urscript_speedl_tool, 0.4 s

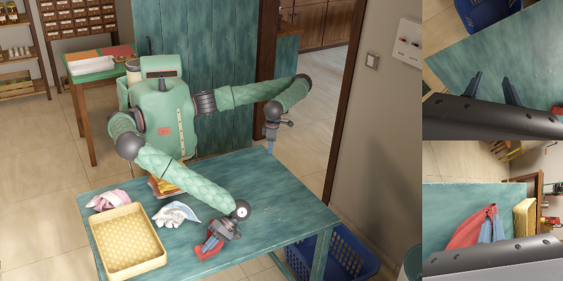R -33 1257 1169, -67 59 -45, -49 -81 -33, 5. L 277 1121 1689, 0 100 0, -20 0 -98, 44. Base. Camera 1282, 0 54 84, 100 1 0

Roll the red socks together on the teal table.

speedl(in_tool([0.000, 0.000, 0.000, 0.00, 0.00, 0.00]), a=5) # right
rq_move(233) # right
speedl(in_tool([0.000, 0.000, 0.000, 0.00, 0.00, 0.00]), a=5) # left
rq_move(152) # left
set_base([0.000, 0.000, 0.000])
